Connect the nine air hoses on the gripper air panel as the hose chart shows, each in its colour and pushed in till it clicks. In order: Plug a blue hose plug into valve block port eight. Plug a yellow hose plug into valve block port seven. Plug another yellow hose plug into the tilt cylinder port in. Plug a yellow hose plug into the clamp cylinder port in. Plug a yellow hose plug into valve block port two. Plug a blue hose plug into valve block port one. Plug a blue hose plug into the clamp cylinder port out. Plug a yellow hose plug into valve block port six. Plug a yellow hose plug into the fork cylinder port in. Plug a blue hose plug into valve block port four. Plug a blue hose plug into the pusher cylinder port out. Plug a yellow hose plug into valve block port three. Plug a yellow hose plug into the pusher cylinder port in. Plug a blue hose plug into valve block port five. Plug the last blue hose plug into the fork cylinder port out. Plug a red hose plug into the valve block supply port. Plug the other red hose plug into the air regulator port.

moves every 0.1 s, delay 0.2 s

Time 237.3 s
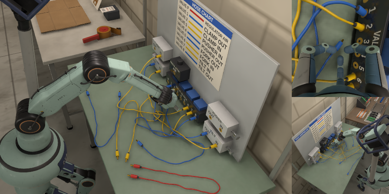C544 R532767523524578558595468502022t500481632i517509632m484510632e449666471

R500488502498496501500
R500486504495493502500
R501488504492491503500
R501493505492490503500
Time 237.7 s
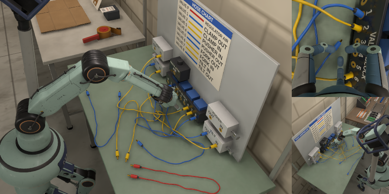C544 R532765523523578558595469504028t500478632i518511632m481511632e448665471

R501501504493491502500
R500508503495494502500
R500509501
R500507500
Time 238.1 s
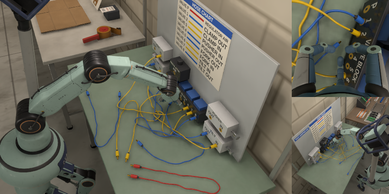C544 R532761525512585551594474522028t500478632i519511632m481512632e449668474

R500504500
hold
hold
hold
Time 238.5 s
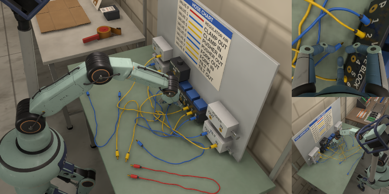C544 R531764525510586549594475524028t500478632i519511632m481512632e451670475

R500500500
R500502501
R500505501500501499500
R500506501
R500506501
R500506501
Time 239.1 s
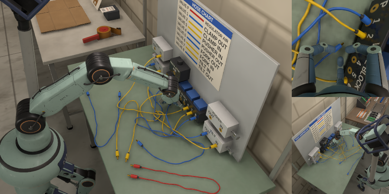C544 R531766525511586549594475524028t500478632i519511632m481512632e451670475

R501506501
R501505502
R500505502
R500505501
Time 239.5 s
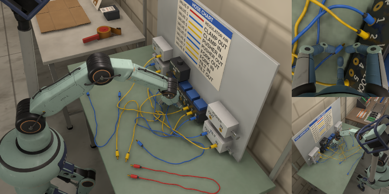C544 R532768526511586549594475523028t500478632i519511632m481512632e451671475

R500506501
R500506501
R500506500
R500506500
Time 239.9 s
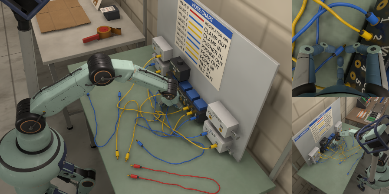C544 R532770526511586549594475523028t500478632i519511632m481512632e452673476

R500506500
R500506500m500499500
R500500500m500499501
Rm499499501
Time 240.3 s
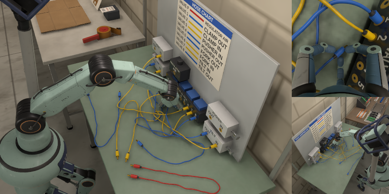C544 R532772526511586549594474523028t500478632i519511632m481512632e453674476

Rt500499501
hold
hold
hold
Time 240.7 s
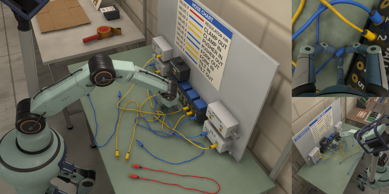C544 R532772526511586549594475523027t500478632i519511632m481511632e453674476

R500502500t500504501i496498501m503497501
Ri496497500m504497500
R500503500t500504500
Rt500504500i495497500m504497500
Rt500504500i499500500m504498500
Rm504498500
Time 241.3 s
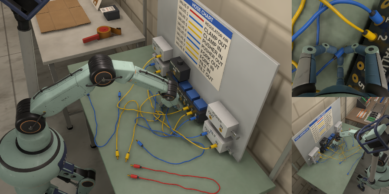C544 R532772526511586549594475523021t500482633i516509633m484509632e453674476

Rt500500499i497498498m502499498
Rt500500498i495497497m503498497
hold
Rm502498498
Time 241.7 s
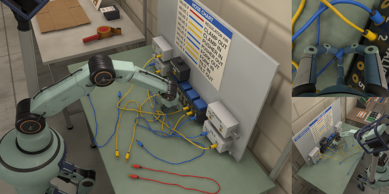C544 R532772526511586549594475523016t500485633i515509633m487508633e453674476

Rm502499499
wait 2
R500501500t500503498i493497496m505497497
R499499500t500506497i489495494m508495495
R497491502i488494493m509495494
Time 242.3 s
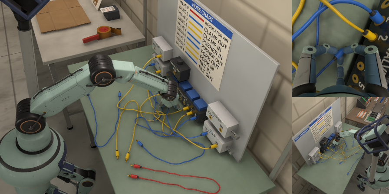C544 R532773526511586549594474523016t500484631i515508632m487507632e453674476

R494484505t500505498i491495495m507496496
R488484508t500503499i495497497m505497497
R483489511i496498497
R478492515m504496497
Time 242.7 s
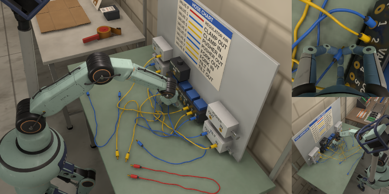C544 R530769527511586549594475523012t500485631i511507631m488507631e451671476

R474494518
R471495520
R469497520t500505498i494496496m507496496
R467499521
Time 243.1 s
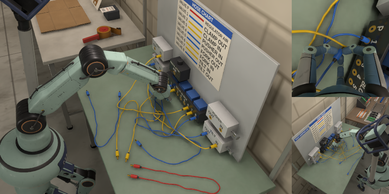C544 R520765535512586549594474523013t500484631i512507631m488507631e445664478

R466500522
R466501523
R467501523i493496495m507494496
R469503521t500506496i493495494m509493494
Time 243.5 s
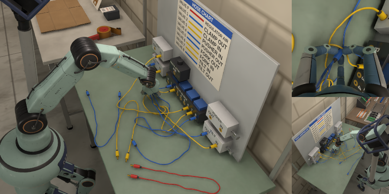C544 R506765544512586549594474523012t500485632i511507632m489508631e438657481

R470505520t500507496i492495494m512491492
R475507517t500505497i493497495m511493493
R479509514t500506497i492497495m512493493
R485513510i492496494m512492492
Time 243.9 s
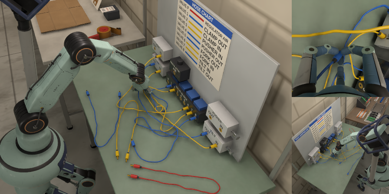C544 R493766552512586549594474523011t500487631i510505631m487508632e433654485

R490517506499500500500
R496512503t500502498i496500497m507495494
Rt500495500i504505500m499499498
Rt500490502i510508503m493503500
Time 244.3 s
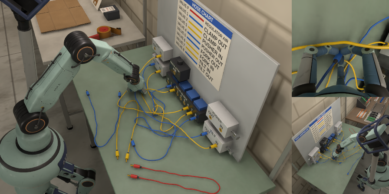C544 R487772556512587548594475523010t500487631i510503630m487509633e433654488

Rt500490502i511509503m492503500
Rt500491502i509507503m491503502
Rt500497501i504503501m491503502
Rt500498500i501500500m492502502
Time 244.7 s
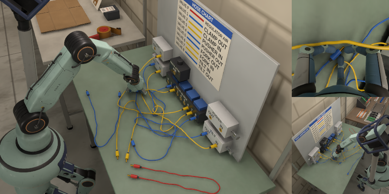C544 R487772556512587548594474523026t500478632i519511632m484511631e433655489

Rm493502502
Rm494501502
hold
Rt500500501
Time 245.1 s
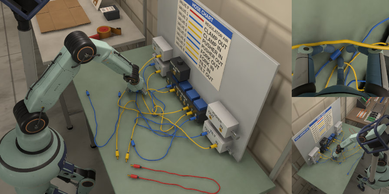C544 R487772556512587548594474523033t500476632i521512633m480513632e433655489

Rm495500502
Rt500501501
hold
Rm495499502
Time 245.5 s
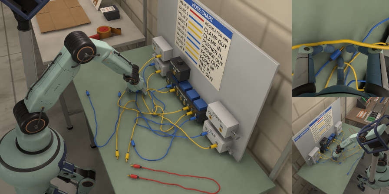C544 R487772556512587548594474523033t500476633i521512633m479513632e433655489

hold
Rm496499503
R501500500
R501497500t500500499
R501492500
R501485499t500505500i495498500m504497500
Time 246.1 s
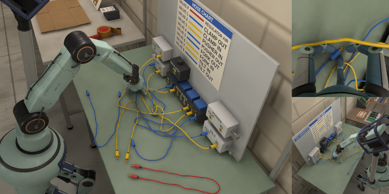C544 R487772556512587548594474523033t500476633i521512633m478512634e433655489

R500477498501500500500t500502499i497498498m506498497
R500469496t500504500i496498500m507498498
R498463490503499500500t500502498i497498498m506498496
R496464483505497500500t500502501i499499501m502500500
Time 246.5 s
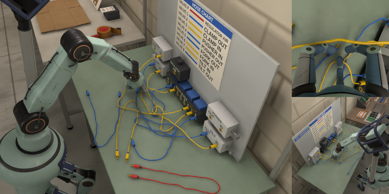C544 R487764556512586549594474523026t500479632i518510632m480510633e430651487

R495484480506496500500t500501499i497498498m504498498
R496509482506496500500t500498501i501501501m499501501
R499525492505498500500t500500501i500500501m500501501
R501530500t500500501
